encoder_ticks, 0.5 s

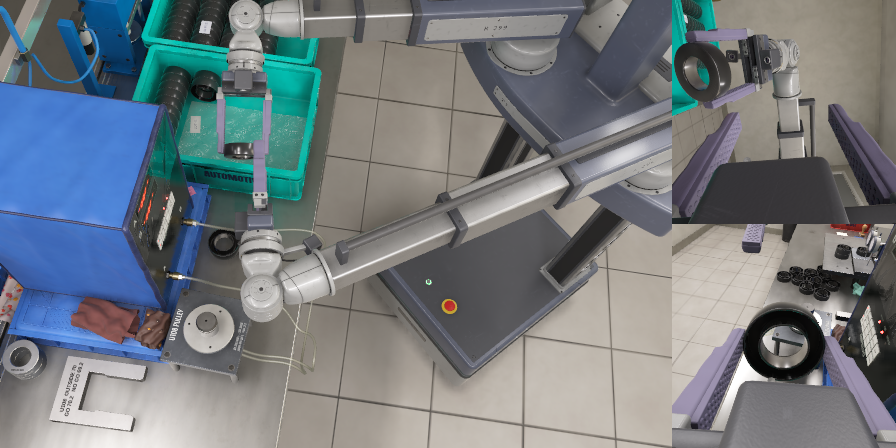R joints 31 83 81 67 -85 -88, 665 -287 1137, 55 73 -40, 80 -60 0, 69. L joints -12 188 197 90 -112 0, 687 -193 1231, -55 -83 0, 0 0 100, 80. Torso joints 742. Camera 989 318 2201, -31 -32 -90, -79 60 6
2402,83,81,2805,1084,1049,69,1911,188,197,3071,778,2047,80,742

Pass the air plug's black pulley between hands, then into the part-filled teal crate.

2408,84,81,2537,1065,1067,58,1911,188,197,3072,777,2047,80,742
